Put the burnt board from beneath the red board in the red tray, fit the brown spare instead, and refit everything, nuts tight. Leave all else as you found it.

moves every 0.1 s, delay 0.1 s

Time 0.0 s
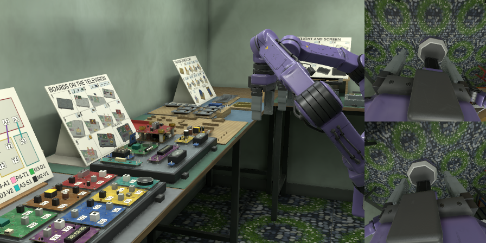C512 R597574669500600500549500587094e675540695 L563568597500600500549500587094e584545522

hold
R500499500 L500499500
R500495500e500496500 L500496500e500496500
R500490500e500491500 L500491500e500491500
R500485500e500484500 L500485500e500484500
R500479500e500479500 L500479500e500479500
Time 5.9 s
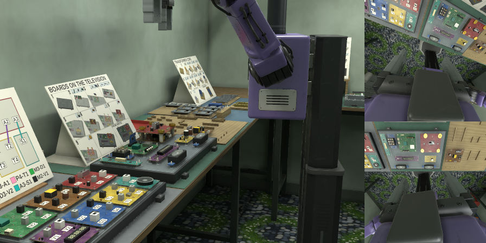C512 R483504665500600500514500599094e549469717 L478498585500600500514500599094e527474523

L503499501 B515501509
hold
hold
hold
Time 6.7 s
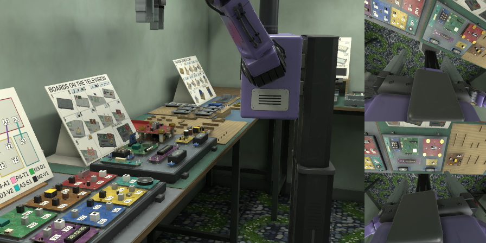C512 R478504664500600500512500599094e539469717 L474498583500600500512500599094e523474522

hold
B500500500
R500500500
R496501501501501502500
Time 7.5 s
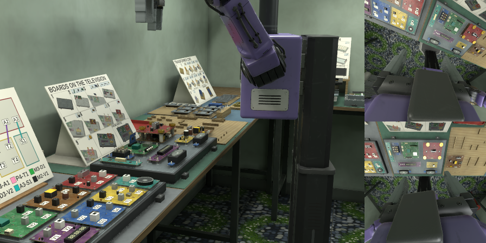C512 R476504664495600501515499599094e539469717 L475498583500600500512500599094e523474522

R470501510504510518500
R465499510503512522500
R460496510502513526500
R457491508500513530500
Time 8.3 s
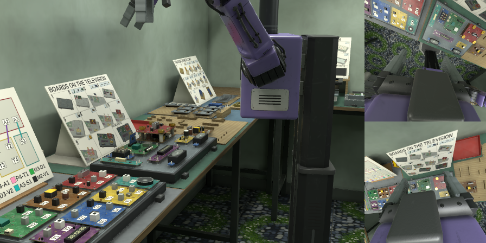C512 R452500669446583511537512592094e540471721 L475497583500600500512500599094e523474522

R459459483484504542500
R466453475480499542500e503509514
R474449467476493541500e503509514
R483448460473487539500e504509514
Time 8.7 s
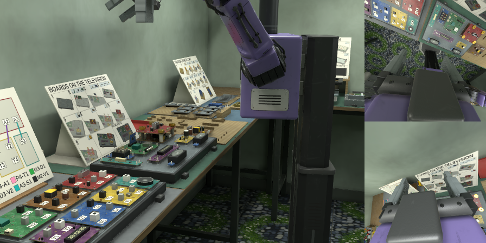C512 R439488665415553503530542586094e540474724 L475498583500600500512500599094e523474522

R494449453470481535500e503511515
R505454448469475530500e503513515
R517461444470469524500e502514515
R529471442472463518500e502515515
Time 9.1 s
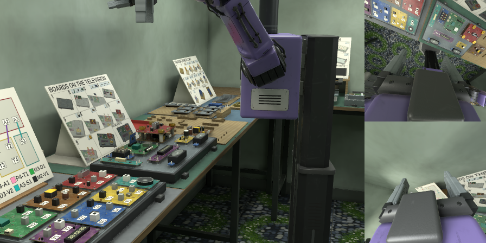C512 R436472650404515475493571570094e541477728 L475498583500600500512500599094e523474522

R542482442475458511500e502515516
R553495443480455503500e502515516
R563510447486453496500e502515515
R571525453493453489500e502516515
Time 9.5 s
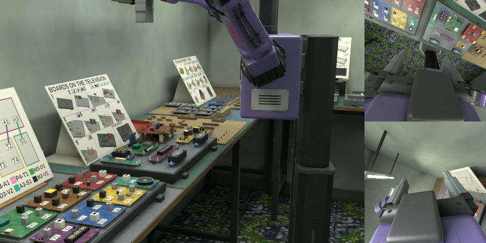C512 R448467632423493436460583538094e542481733 L475497583500600500512500599094e523474522

R576540461500454483500e503516514
R578554472508456478500e503516513
R577565484515460475500e503515512
R574574496522465473500e503514512
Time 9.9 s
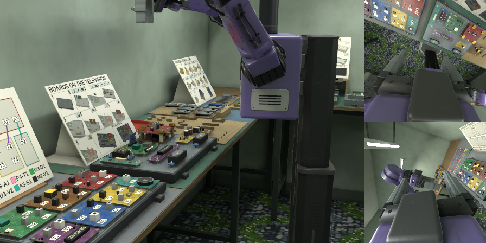C512 R471478620461502408462591518094e543486737 L475498583500600500512500599094e523474522

R568581509528471472500e503514511
R561585521534478472500e503513510
R553586533538484473500e503513509
R544584543541491476500e504512509
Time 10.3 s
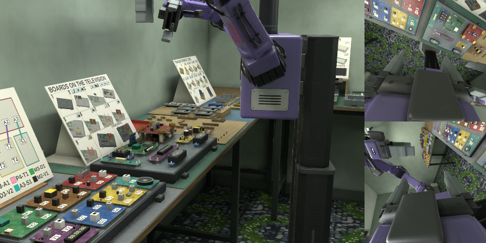C512 R492503622496535406482592535094e544490741 L475498583500600500512500599094e523474522

R534580551543497479500e503512508
R526573557543502483500e504510507
R517566561543506486500e503509506
R510558562541509490500e503508505
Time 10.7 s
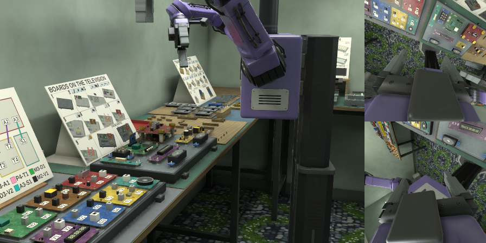C512 R504527637511570430499571571094e545494744 L475498583500600500512500599094e523474522

R504550562539511494500e503507504
R500541560536512497500e503507504
R497533557533513500500e503506504
R495526553530513502500e502506503
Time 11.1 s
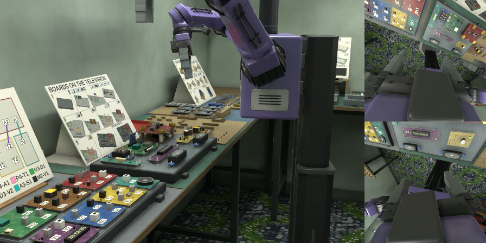C512 R505543656511592461513537592094e547497746 L475498583500600500512500599094e523474522

R493520548527512504500e502505503
R492514541523511505500e501504502
R492510535519510505500e501504502
R493507528515508504500e501502501
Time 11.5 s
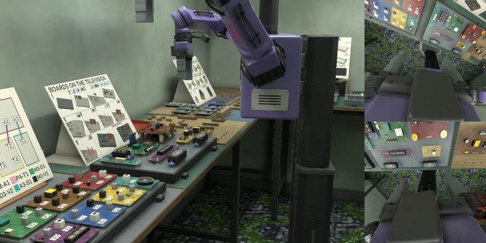C512 R503549671504599487525511596094e548500747 L475498583500600500512500599094e523474522

R495505521511507503500e501501501
R497503514508504502500
hold
R499500503502501501500
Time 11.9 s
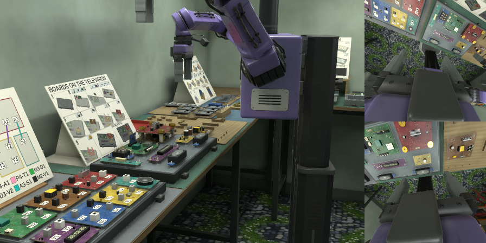C512 R502551678501600499531501595094e548500748 L475497583500600500512500599094e523474522

R500500501
hold
hold
hold
hold
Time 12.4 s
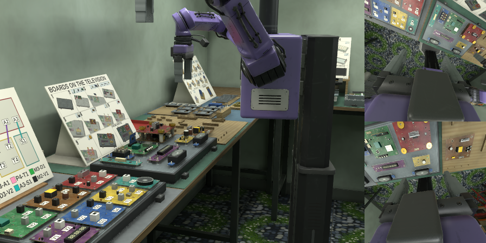C512 R502551678500600500532500595094e549500748 L475498583500600500512500599094e523474522

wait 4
R496507496500502500494
R491517492500505500479
R482533485500510500500
R474547479500515500460e463505484
R466560473500519500500e452508477
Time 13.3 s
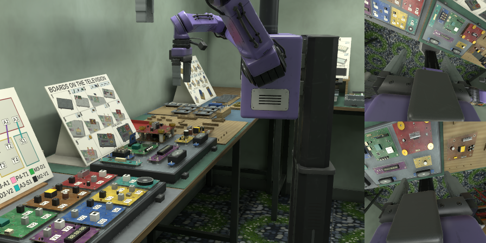C512 R499555676500600500536500593094e545500746 L475497583500600500512500599094e523474522

R461568469500522500460e446513472
R461569468500522501470e447515469
R465565471499520501484e453517468
R475553478499515502500e466517476
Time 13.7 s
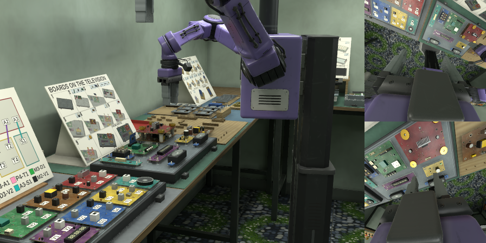C512 R488574668501600501555499583040e529502738 L475498583500600500512500599094e523474522

R485539487499510502500e479515485
R493523494
R497512498
hold
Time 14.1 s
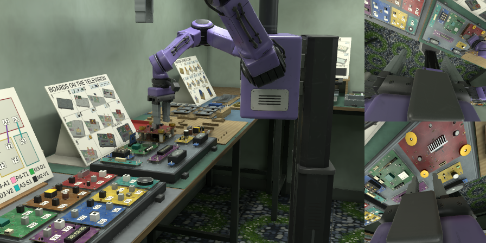C512 R482588662500600500566499575038e520507732 L474498583500600500512500599094e523474522

hold
R500500500500500500500
hold
hold
hold
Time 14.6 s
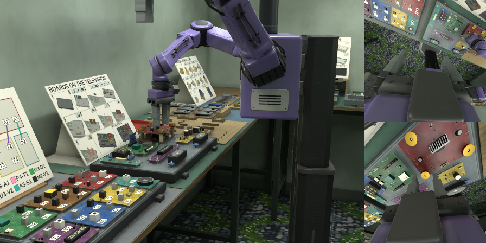C512 R482590662500600500566500575038e520508732 L475498583500600500512500599094e523474522

R500506500
R500513500
R500518500
R500519500
R500514500
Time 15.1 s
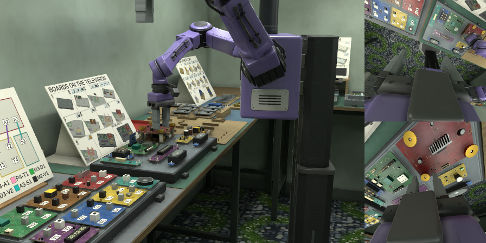C512 R482593662500600500566500575038e519509731 L475498583500600500512500599094e523474522

R500508500500500500462
hold
hold
hold
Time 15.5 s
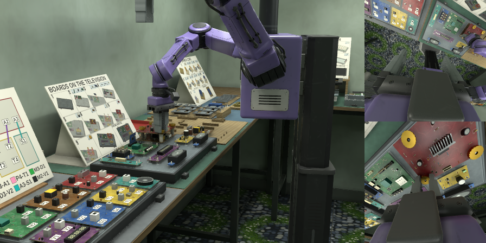C512 R481596662500600500566500575021e518510731 L475498583500600500512500599094e523474522

R500500500500497500500
R500500500500485500500e501505503
R500500500500470500500
R500500500500452500500e501514505
R500500500500438500500
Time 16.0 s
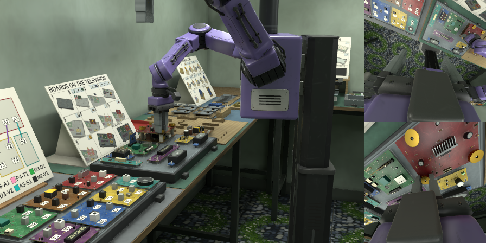C512 R481596662500600500557500582021e518511731 L475498583500600500512500599094e523474522

R500500500500429500500e501518505
R500500500500425500500
R500500500500424500500e501518504
R500500500500424500500
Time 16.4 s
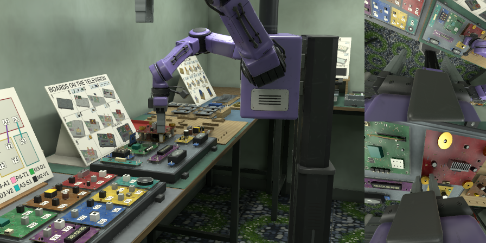C512 R481596662500600500491500600021e519516733 L475498583500600500512500599094e523474522

R500500500500424500500e502516504
R500500500500424500500
R500500500500424500500e502516503
R500500500500424500500
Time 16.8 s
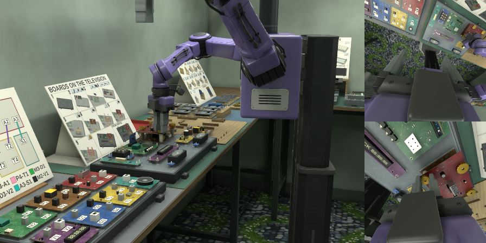C512 R481596662500600500421500561021e519520734 L475498583500600500512500599094e523474522

R500500500500423500500e501516503
R500500500500423500500
R500500500500424500500e503516503
R500500500500424500500
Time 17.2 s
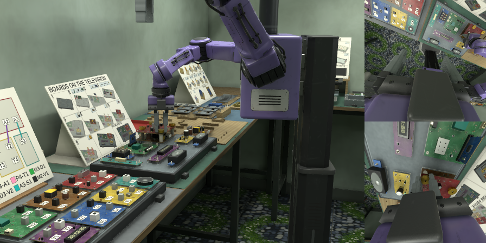C512 R481596662500600500402500483021e520525735 L475497583500600500512500599094e523474522

R500500500500424500500e502515501
R500500500500424500500
R500500500500424500500e503515502
R500500500500424500500
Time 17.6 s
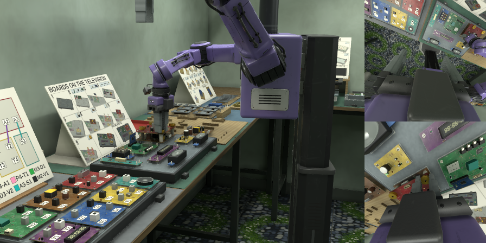C512 R482596662500600500446500416021e521529735 L475498583500600500512500599094e522474522

R500500500500423500500e502515500
R500500500500423500500
R500500500500423500500e502516499
R500500500500425500500
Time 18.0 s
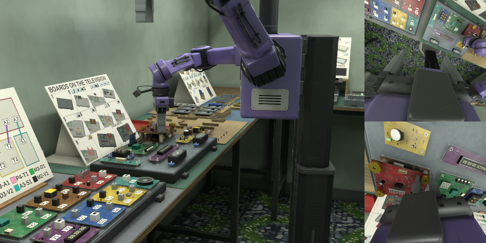C512 R482596662500600500525500403021e521533736 L475498583500600500512500599094e523474522

R500500500500432500500
R500500500500443500500e502509500
R500500500500462500500
hold
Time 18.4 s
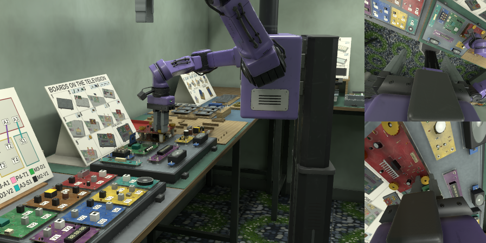C512 R481596662500600500585500447021e522537735 L475497583500600500512500599094e523474522

R500500500500492500500
hold
hold
hold
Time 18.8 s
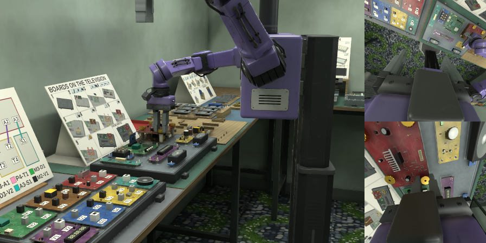C512 R481596662500600500593500463021e522538735 L475498583500600500512500599094e522474522

R500500500500500500512
hold
hold
hold
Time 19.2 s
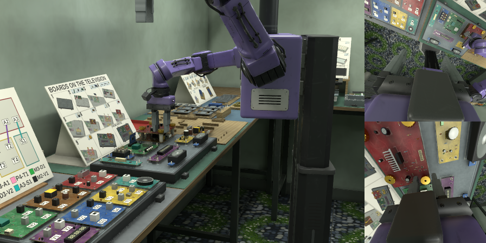C512 R481596662500600500593500463033e522538735 L475498583500600500512500599094e522474522

R500500500500508500500
R500500500500523500500
R500500500500543500500e498494499
R500500500500561500500
R500500500500573500500e498490500
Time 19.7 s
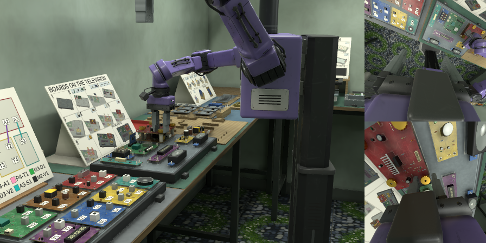C512 R481596662500600500584500446033e522537735 L475498583500600500512500599094e523474522

R500499500500580500500
R501499500500582500500e498487500
R500499500500583500500
R500500500500583500500e497487498
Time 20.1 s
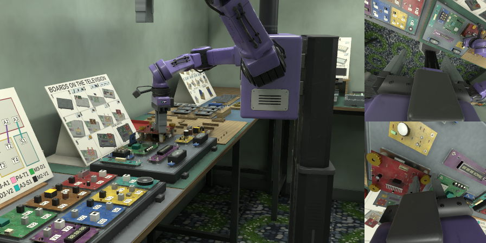C512 R481596662500600500519500402033e521533735 L475498583500600500512500599094e523474522

R500500500500583500500
R500500500500583500500e498487499
R500500500500583500500
R500500500500583500500e498488499
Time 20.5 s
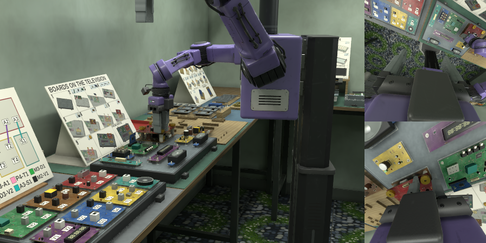C512 R481596662500600500435500424033e521528735 L475498583500600500512500599094e523474522

R500500500500583500500
R500500500500583500500e497487496
R500499500500583500500
R500499500500583500500e498486497
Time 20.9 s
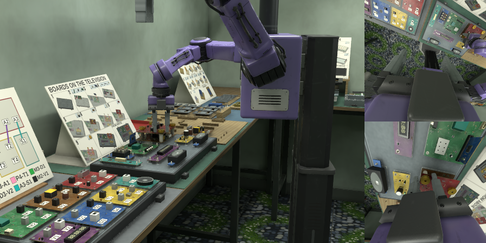C512 R481596662500600500400500503033e520524735 L475498583500600500512500599094e523474522

R500499500500583499500
R501500500500582499500e497486495
R500500500500582500500
R500500500500583500500e498484495
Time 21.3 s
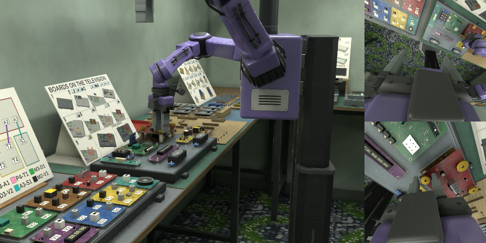C512 R481596662500600500440500580033e519519734 L475497583500600500512500599094e523474522

R500500500500583500500
R500500500500583500500e499483495
R500500500500583500500e499483495
R500500501500578500500
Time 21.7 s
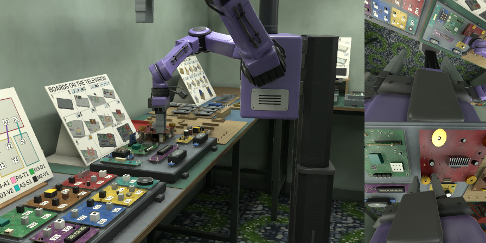C512 R481596662500600500525500597033e518513732 L475498583500600500512500599094e523474522

R500499500500569500500e499485494
R500499500500552500500
R500499500500532500500
R500500500500515500467
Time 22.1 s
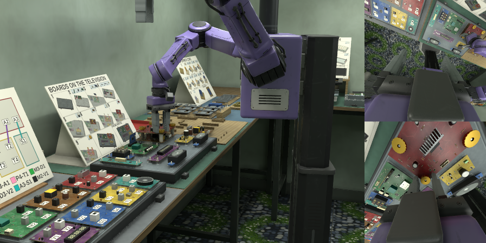C512 R481596662500600500586500551033e518508730 L475498583500600500512500599094e522474522

hold
hold
R500500500
R500500500500491501500
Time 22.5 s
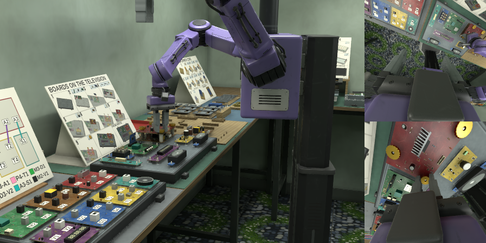C512 R481596662500600500592499539021e518507729 L475497583500600500512500599094e523474522

R500500500500476501500e501507504
R500500500500457500500
R500500500500439500500e501518507
R500500500499427500500
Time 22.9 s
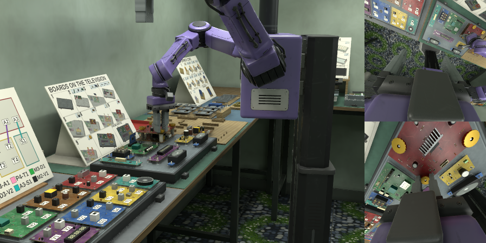C512 R481596662500600500578500563021e518509730 L475498583500600500512500599094e522474522

R500500500499420500500e502520507
R500500500500418500500e502520507
R500500500500418500500
R500500500500417500500e502517505
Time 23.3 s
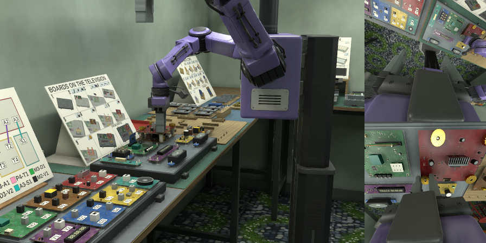C512 R481596662500600500505500600021e519514732 L475498583500600500512500599094e523474522

R500500500500417500500e502518505
R500500500500417500500
R500500500500417500500e502516504
R500500500500417500500e502516503
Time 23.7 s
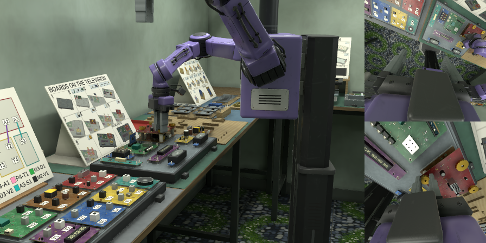C512 R481596662500600500425500566021e519520734 L475497583500600500512500599094e523474522

R500500500500417500500
R500500500500417500500e501515502
R500500500500417500500e502516502 Le501500501
R500500500500417500500
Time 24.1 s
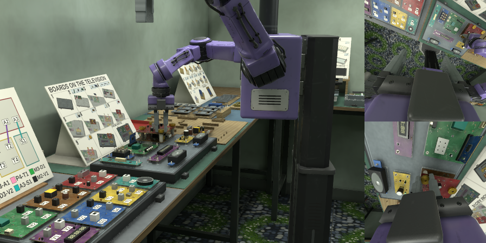C512 R481596662500600500402500483021e520524735 L475498583500600500512500599094e523474522

R500500500500417500500e502516501
R500500500500417500500
R500500500500417500500e502517500
R500500500500417500500
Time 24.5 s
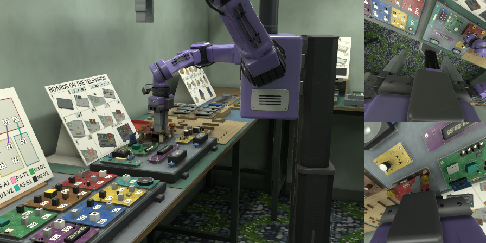C512 R482596662500600500452500412021e521529735 L475497583500600500512500599094e523474522

R500500500500417500500e502515500
R500500500500417500500
R500500500500417500500e502516499
R500500500500422500500
